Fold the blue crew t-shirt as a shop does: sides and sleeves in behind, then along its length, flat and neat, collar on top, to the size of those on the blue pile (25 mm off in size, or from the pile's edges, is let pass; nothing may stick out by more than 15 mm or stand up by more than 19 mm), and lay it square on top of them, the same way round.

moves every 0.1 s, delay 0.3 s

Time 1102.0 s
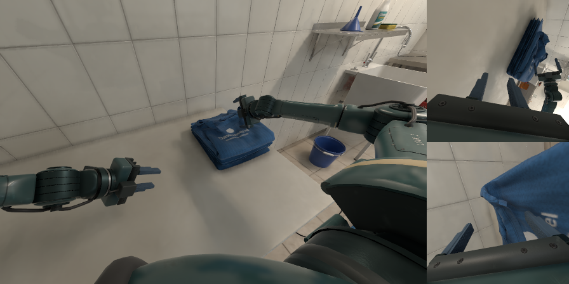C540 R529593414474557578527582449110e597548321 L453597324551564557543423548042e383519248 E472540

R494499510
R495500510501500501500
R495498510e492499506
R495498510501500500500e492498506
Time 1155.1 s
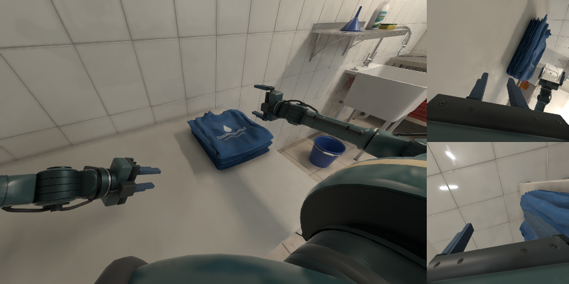C540 R547574416453515587507599487110e610558304 L453597324551564557543423547042e383519248 E472540

R511500495499500500500
R510500496499500500500
R508500497
R504500498
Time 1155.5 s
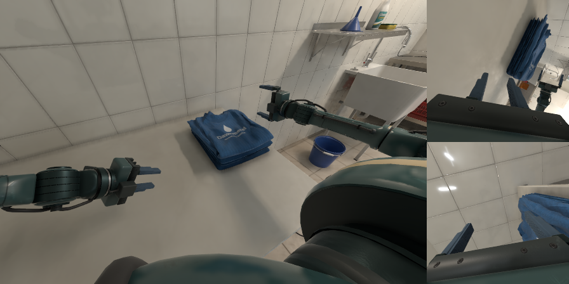C540 R552574414452517586508599485110e613554301 L453597324551564557543423547042e383519248 E472540

hold
hold
hold
R500501501
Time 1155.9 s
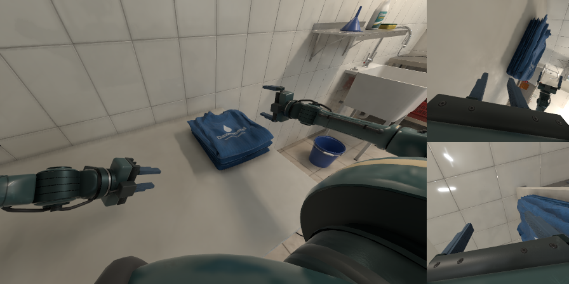C540 R554574413452517586508598484110e614553299 L453597324551564557543423548042e383519248 E472540

R500503503
R500504504500501500500
R499503505
R498503505501500500500
R497503504
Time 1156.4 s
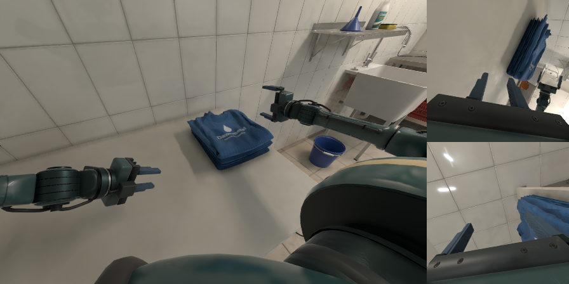C540 R554575414453517586508598484110e613554300 L453597324551564557543423548042e383519248 E472540

R498504504
R499503505501500500500
R498503504
R497504504
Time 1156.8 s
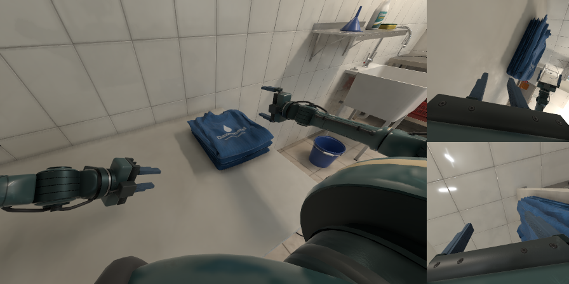C540 R553576416453517587507599485110e612556302 L453597324551564557543423548042e383519248 E472540

R499503504
R499503504501500501500
R499504504
R498504504501500500500
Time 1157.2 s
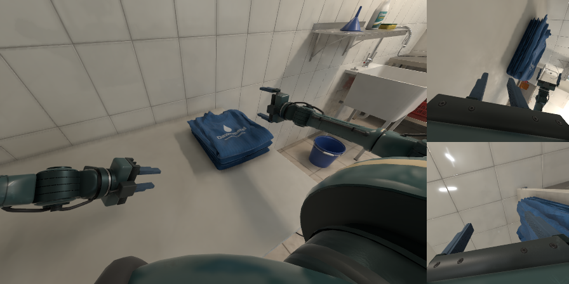C540 R552578418453516587507599486110e610558303 L453597324551564557543423548042e383519248 E472540

R499503504
R499504503501500500500
R499504503501500501500
R498504504
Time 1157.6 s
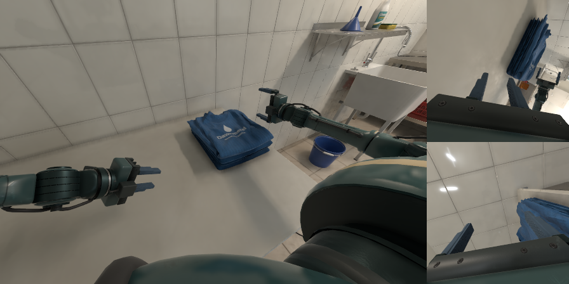C540 R552579419453514587507599488110e609561304 L453597324551564557543423548042e383519248 E472540

R498505503501500500500
R499505502501500500500
R500505502501501501500
R500505502
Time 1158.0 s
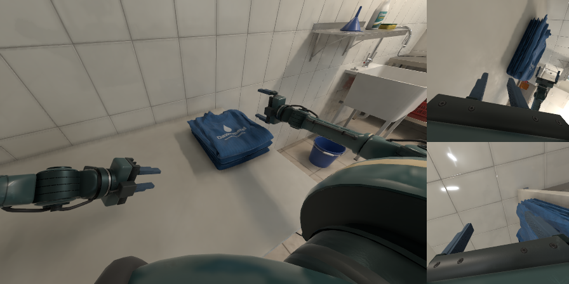C540 R551581421453513587506599489110e607564305 L453597324551564557543423548042e383519248 E472540

R500506501
R500505500501500500500
R499506500
R499506501
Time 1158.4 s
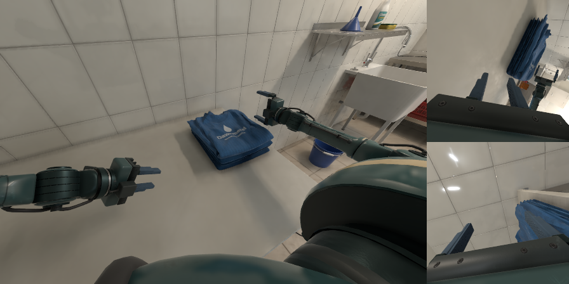C540 R551584422453511588505599490110e606567305 L453597324551564557543423548042e383519248 E472540

R500505501
R500506500
R499506499
R499506500
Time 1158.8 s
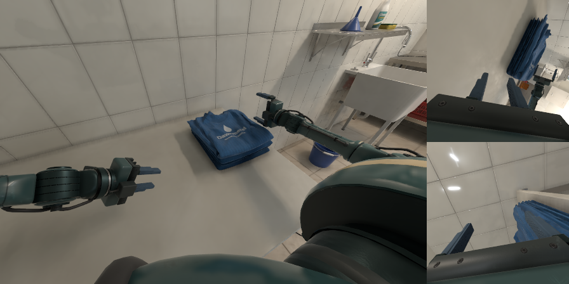C540 R551586422453511588505599491110e605570305 L453597324551564557543423548042e383519248 E472540

R499505500
R499505500
R499505500
R499505499
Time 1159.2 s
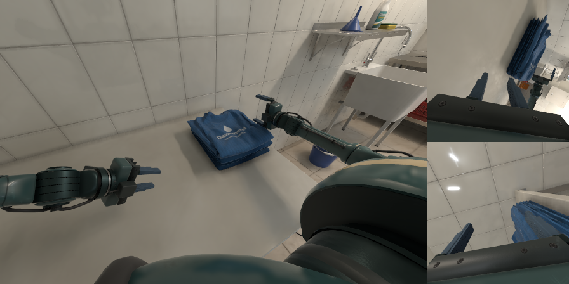C540 R551589422453511588505599491110e604572305 L453597324551564557543423548042e383519248 E472540

R498504499
R497504498
R496503498
R496503498
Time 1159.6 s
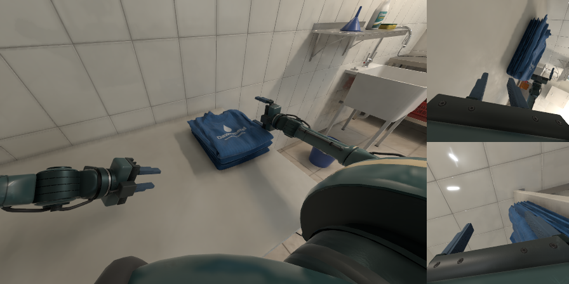C540 R550591422453511588505599491110e603574304 L453597324551564557543423548042e383519248 E472540

R496502498
R496502498
R496502497
R495502497
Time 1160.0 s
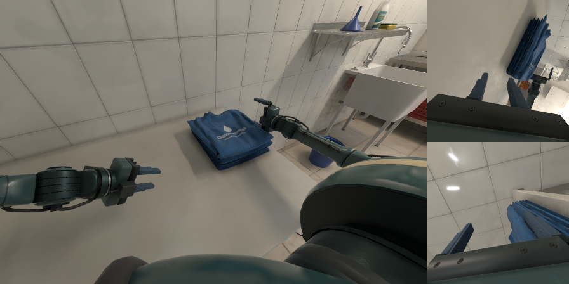C540 R549592421453511588505599491109e603575304 L453597324551564557543423547042e383519248 E472540

R495502497
R496502497
R496502498
R495502497
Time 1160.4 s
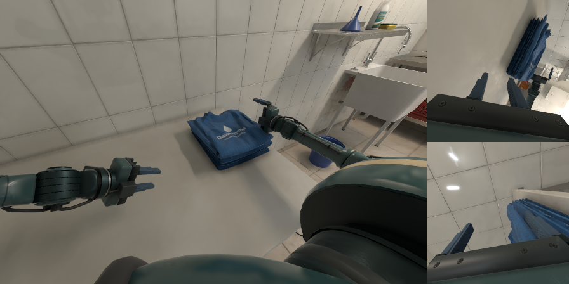C540 R547591420453510588506599491109e602576304 L453597324551564557543423547042e383519248 E472540

R495502497
R495502497
R495502497
R496502497
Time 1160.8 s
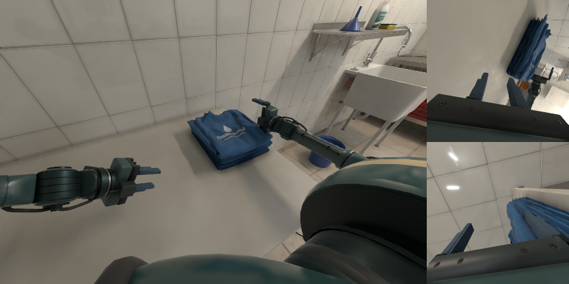C540 R546591419453510588506599491109e602576303 L453597324551564557543423548042e383519248 E472540

hold
hold
hold
hold
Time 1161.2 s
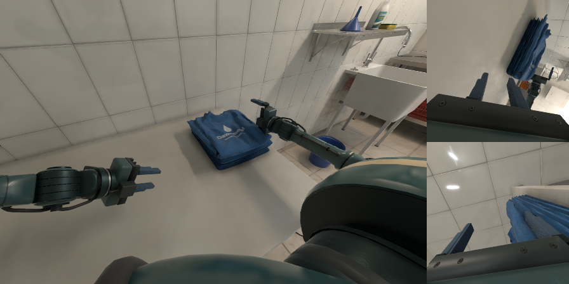C540 R545591418453510588506599491109e602577303 L453597324551564557543423547042e383519248 E472540

hold
R500500500
R500498500
R501495500
R502492501499499501500
R502491502
R503490502
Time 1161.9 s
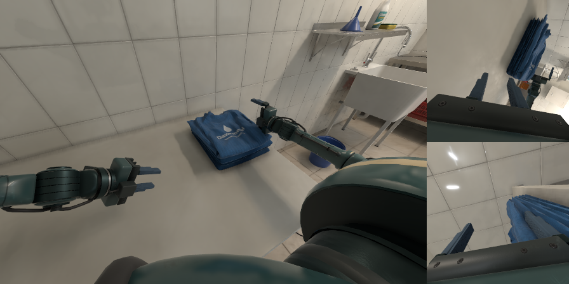C540 R545591418453511588505599491110e603576303 L453597324551564557543423548042e383519248 E472540

R504490501
R506489501
R506489502499500500500
R506489502
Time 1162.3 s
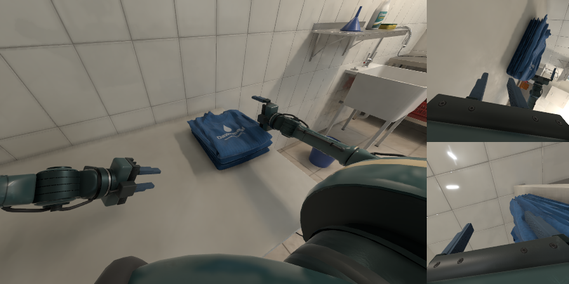C540 R546587419452511587505599490110e605571304 L453597324551564557543423548042e383519248 E472540

R505489501499500499500
R505489500
R504488500499500499500
R503490499498500499500
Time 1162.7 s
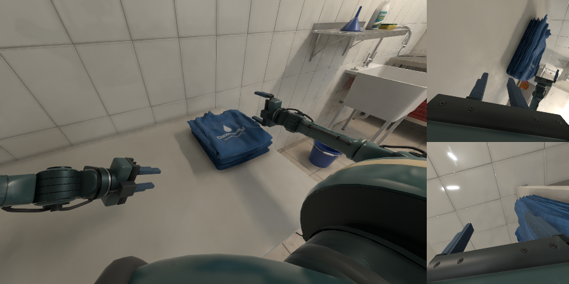C540 R548582419452512587505599489110e607565304 L453597324551564557543423547042e383519248 E472540

R503490498498500499500
R504491497498500499500
R503492497
R502492497499500500500
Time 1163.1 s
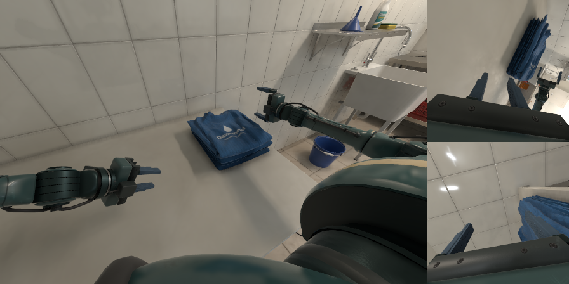C540 R550577419453515587506599487110e609558305 L453597324551564557543423548042e383519248 E472540

R502494498499500499500
R502495498499500499500
R501497499
hold
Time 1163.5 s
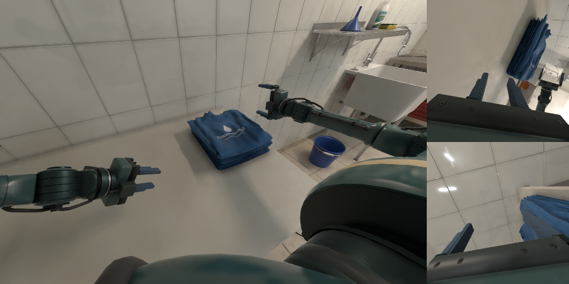C540 R551574418453517587507599485110e611552304 L453597324551564557543423548042e383519248 E472540

hold
R495500502499500500500
R491499503499500499500
R489498505499500498500
